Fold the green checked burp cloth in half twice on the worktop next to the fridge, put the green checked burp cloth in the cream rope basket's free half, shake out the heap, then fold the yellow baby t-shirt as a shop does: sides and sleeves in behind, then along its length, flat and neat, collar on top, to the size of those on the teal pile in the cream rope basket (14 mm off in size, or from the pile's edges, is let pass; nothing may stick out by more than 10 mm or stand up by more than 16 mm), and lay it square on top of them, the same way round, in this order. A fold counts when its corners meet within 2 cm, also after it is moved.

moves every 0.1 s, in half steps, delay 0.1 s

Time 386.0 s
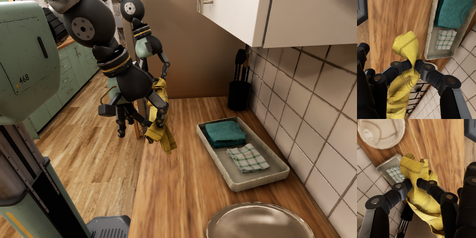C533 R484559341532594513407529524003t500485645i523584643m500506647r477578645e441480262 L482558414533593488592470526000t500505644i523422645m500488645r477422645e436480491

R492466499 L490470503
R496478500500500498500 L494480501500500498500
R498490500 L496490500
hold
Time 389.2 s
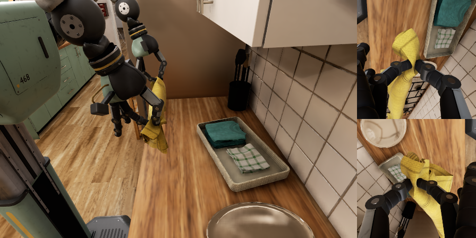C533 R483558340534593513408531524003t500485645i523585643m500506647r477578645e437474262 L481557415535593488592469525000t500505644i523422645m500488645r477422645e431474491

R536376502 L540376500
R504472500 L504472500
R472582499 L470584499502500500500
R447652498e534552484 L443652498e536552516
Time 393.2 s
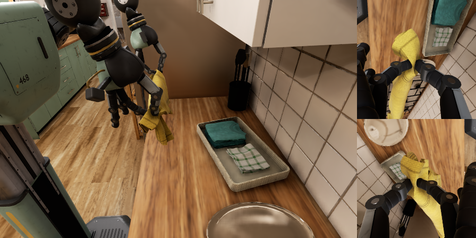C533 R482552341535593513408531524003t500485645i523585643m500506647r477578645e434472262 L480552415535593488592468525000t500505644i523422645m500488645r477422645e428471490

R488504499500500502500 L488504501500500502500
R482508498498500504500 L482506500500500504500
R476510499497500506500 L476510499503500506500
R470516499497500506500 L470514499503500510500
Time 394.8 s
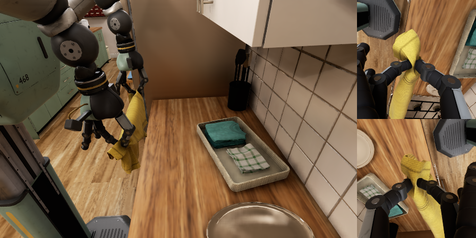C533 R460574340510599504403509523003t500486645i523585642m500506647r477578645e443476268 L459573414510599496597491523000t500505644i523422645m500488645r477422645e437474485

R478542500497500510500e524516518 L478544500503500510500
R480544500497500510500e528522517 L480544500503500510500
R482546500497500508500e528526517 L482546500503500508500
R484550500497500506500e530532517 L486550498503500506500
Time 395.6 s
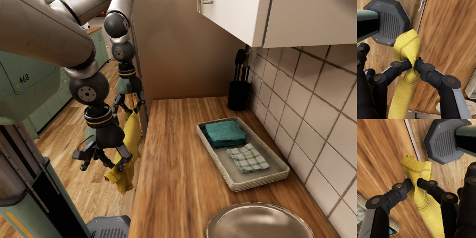C533 R453597340500600500403500522003t500486645i523585642m500507647r477578645e455486276 L452595414500600500597500523000t500505644i523422645m500488646r477422645e449486478

R494560501 L492558499
R498556500502500500500 L498554498
R504550500 L506550501498500500500
R518546500504500500500 L518546502496500498500
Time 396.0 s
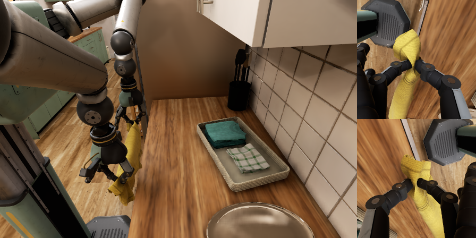C533 R453610340500600501403500523003t500486645i523585642m500507647r477578645e460496278 L452608414500600500597500523000t500505644i523422645m500488646r477422645e455495475

R530544503504500500500e502554482 L530544501496500498500e505548513
R540540502506500497500 L540540502496500498500e500554520
R546538501 L546538501496500498500
R548530501504500500500 L548528501496500498500
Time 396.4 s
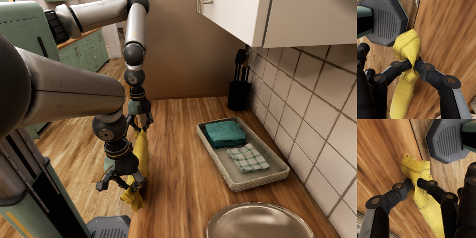C533 R460619340501600503403500523003t500486645i523585642m500507647r477578645e461507275 L460618415500600497597500523000t500505644i523422645m500487646r477422645e456505478

R548524501504500500500 L548524501496500498500
R546516501504500498500 L546518501496500496500
R549512503504500496500 L546514501
R551510503 L550510501498500496500
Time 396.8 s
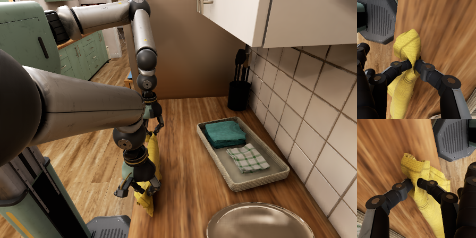C533 R471625340501600506403500523003t500486645i523585642m500507647r477578645e461511275 L471623415502600494597500523000t500505644i523422645m500488646r477422645e456510479

R553510502504500498500 L552510500498500496500
R557508502504500498500 L555510502498500496500e507504489
R557506502502500496500 L555508502e509500487
R555506502502500496500 L557504502498500496500e508504485
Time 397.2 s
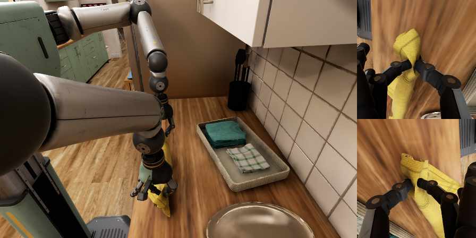C533 R484627340503600508403501523003t500486645i523585642m500507647r477578645e462513276 L483626415504600492597498523000t500505644i523422645m500488646r477422645e457512477

R555504502504500496500 L556504500
R555504502 L555504502
R557502502e513500527 L556504500500500496500
R557502502500500498500 L556504500
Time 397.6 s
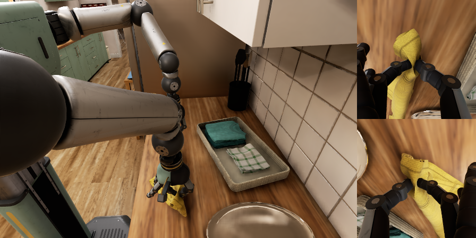C533 R494628341505599509403503523003t500486645i523585642m500507647r477578645e463514278 L494627415505600491597497523000t500505644i523422645m500488646r477422645e459513474

R557500502 L555502502
R555502502500500498500 L553502502
R550502501 L548502501502500498500
R540500502500500498500 L540500500
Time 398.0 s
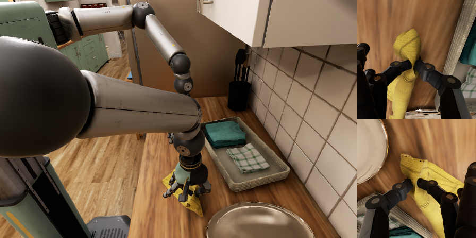C533 R509630341506599509403504523003t500486645i523586642m500507647r477578645e466514284 L508628416506599491597496523000t500505644i523422645m500488646r477422645e461514469

R530498501 L530498501
R520498502498500498500 L520498502500500498500
R512498501 L512498501
R504498500500500498500
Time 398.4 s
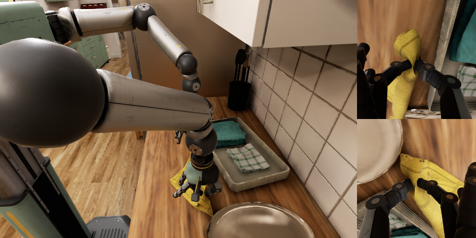C533 R516630341507599508403505523003t500486645i523586642m500507647r477578645e468516289 L514628416507599492597495523000t500505644i523422645m500488646r477422645e463515465

L500498500
hold
R496498500
hold
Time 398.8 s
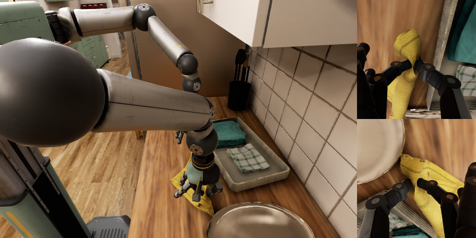C533 R516630341507599508403505523003t500486645i523586642m500507647r477578645e468516289 L515628415507599492597495523000t500505644i523422645m500488646r477422645e463516464

hold
R498498500
R500498500 L498498500
hold
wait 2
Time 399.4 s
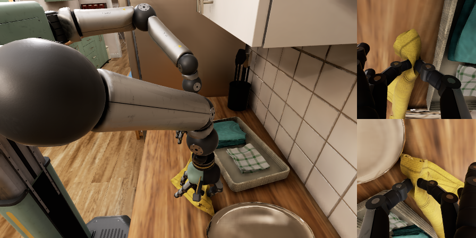C533 R516630341507599508403505523003t500486645i523586642m500507647r477578645e468516289 L515628416507599492597495523000t500505644i523422645m500488646r477422645e463516464

R494502501 L494502501
R488508501500500502500 L490508501
R480516500498500502500 L482514500
R476520501 L476516499e502504498
R472524501498500502500 L472520499502498502500e503508494
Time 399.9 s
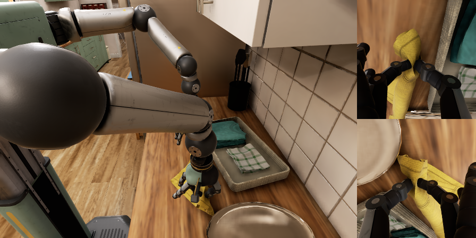C533 R514632341506600508403504523003t500486645i523586642m500507647r477578645e468517289 L513630416507599492597495523000t500505644i523422645m500488646r477422645e463517465

R470528499496500502500 L470524501
R468532497496500502500 L468526499
R474524501498500502500 L472520499
R472526499498500502500 L472522501
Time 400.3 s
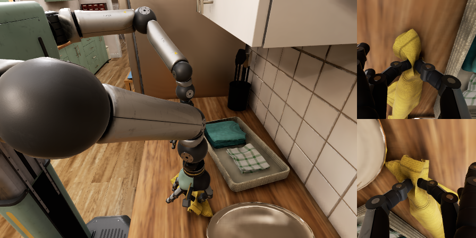C533 R508638341505600506403503523003t500486645i523586642m500507647r477578645e468520289 L508635415506600493597495523000t500505644i523422645m500488646r477422645e463519466

R474522501498500502500 L476518501
R482516500 L482512500500500502500
R488510499 L486508500
R492504499498500500500
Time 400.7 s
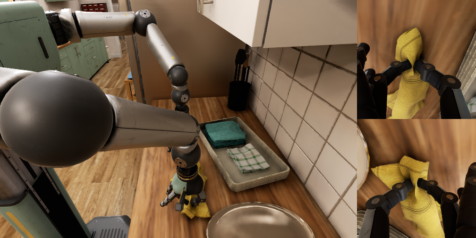C533 R504643341503600505403502523003t500486645i523586642m500507647r477578645e468523290 L503639415506600493597496523000t500505644i523422645m500488646r477422645e462521467

L496500498
hold
L498498500
hold
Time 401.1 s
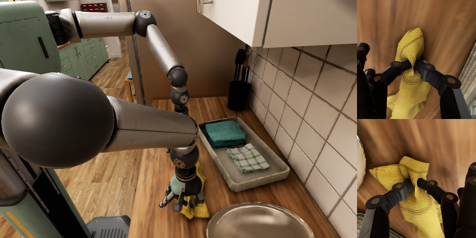C533 R503644341503600504403502523003t500486645i523586642m500507647r477578645e468524290 L502640415505600493597496523000t500505644i523422645m500488646r477422645e462522467

hold
R500498498
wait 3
Rt500514494i500504497m500478488r500502499
Rt500504497i500508494m500493495r500512494
Rt500492500i500514489m500511499r500517490
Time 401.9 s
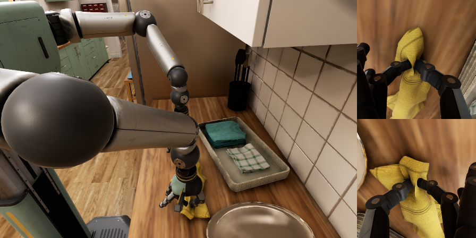C533 R503644341503600504403502523003t500486645i523586642m500507647r477578645e468524290 L502640415505600493597496523000t500505644i523422645m500488646r477422645e462522467

Rt500488500m500517500r500520487
Rt500487500m500519500r500514490
Rt500491500i500507494m500513500r500510493
Rt500496500i500505496m500505500r500505496
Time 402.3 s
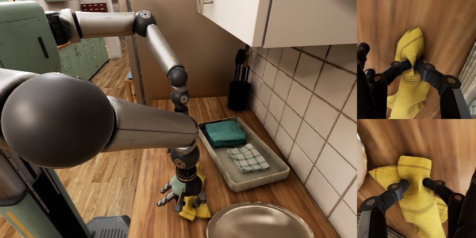C533 R503644341503600504403502523021t500479645i523594636m500517646r477596635e468524290 L502640415505600493597496523000t500505644i523422645m500488646r477422645e462522467

Rt500499500
Rm500499500
Ri500504497
Ri500504496
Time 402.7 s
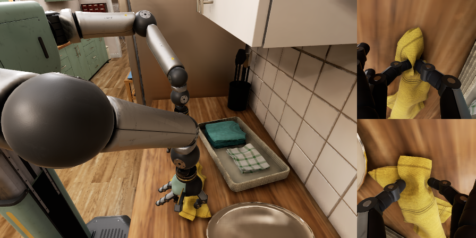C533 R503644341503600504403502523035t500473645i523598633m500525647r477602629e468524290 L502640415505600493597496523000t500505644i523422645m500488646r477422645e462522467

Ri500504496
hold
hold
R498494500e503494508
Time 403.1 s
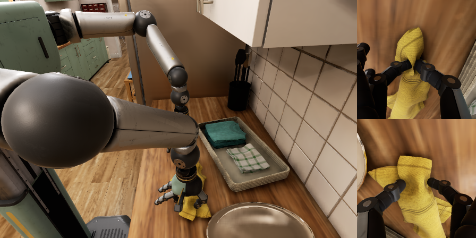C533 R503644341503600504403502522035t500473645i523602630m500525646r477603629e468524290 L502640415505600493597496523000t500505644i523422645m500488646r477422645e462522467

R498488500
R498478500
R496468498
R496460498
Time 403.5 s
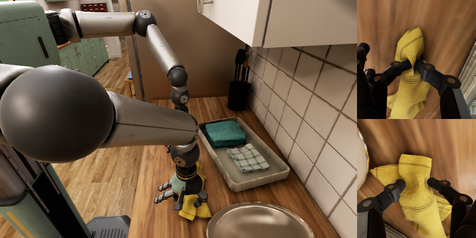C533 R503642341503600504403502523035t500473645i523602629m500525646r477603629e468522290 L502640415505600493597496523000t500505644i523422645m500488646r477422645e462522467

R496460500
R498460502
R498464500
R498476500
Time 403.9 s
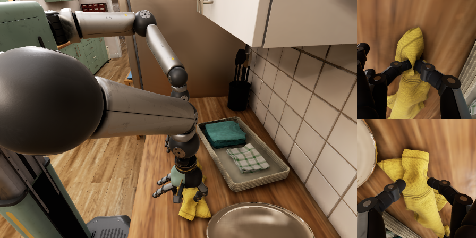C533 R503633341503600504403502523035t500473645i523602629m500525646r477603629e467516288 L502640415505600493597496523000t500505644i523422645m500488646r477422645e462522467

R498490498
hold
hold
hold
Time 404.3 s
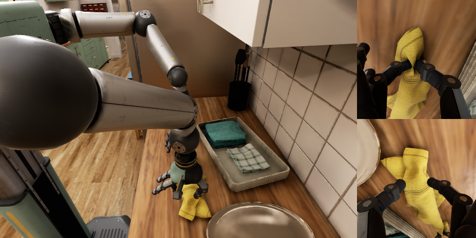C533 R503630341503600504403502523035t500473645i523602629m500525646r477603629e467515287 L502640415505600493597496523000t500505644i523422645m500488646r477422645e462522467

hold
R495498507500498500500
R491498511500496502500
R488500519502496504500
R485500526503494506500
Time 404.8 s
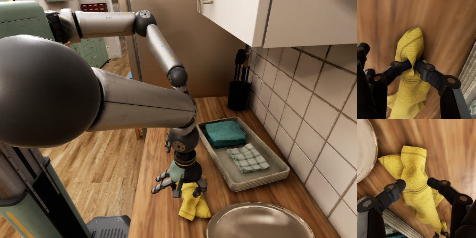C533 R502630343502600504402501521035t500473645i523602629m500525646r477603629e467515288 L502640415505600493597496523000t500505644i523422645m500488646r477422645e462522467

R482502534501492508500
R478504541501490510500
R473508545503488510500e512506539
R471510545503486510500
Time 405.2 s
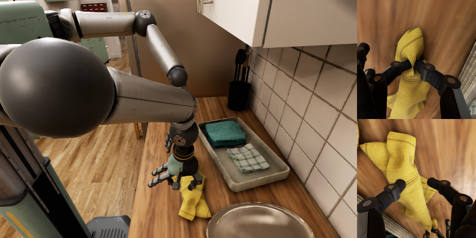C533 R498632351495600506401494514035t500473645i523602629m500525646r477603629e469516293 L502640415505600493597496523000t500505644i523422645m500488646r477422645e462522467

R473510545501488512500
R471512547501488512500
R467516552501490512500
R463518552499490512500
